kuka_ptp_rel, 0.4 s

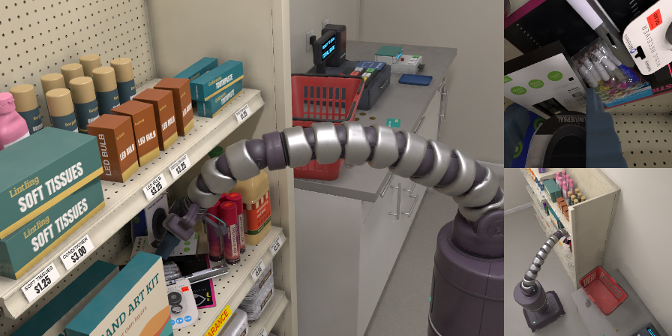R joints -28 21 -1 8 -12 17 20, 793 367 63, 55 11 -83, -26 97 -4, 87. Torso joints 142. Camera -29 1422 987, 40 -79 -46, -90 -43 -6

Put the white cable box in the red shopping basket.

PTP_REL {A1 -0.07, A2 -0.16, A3 -0.06, A4 0.27, A5 -0.38, A6 -0.28, A7 1.34}
GRIP(78.3)
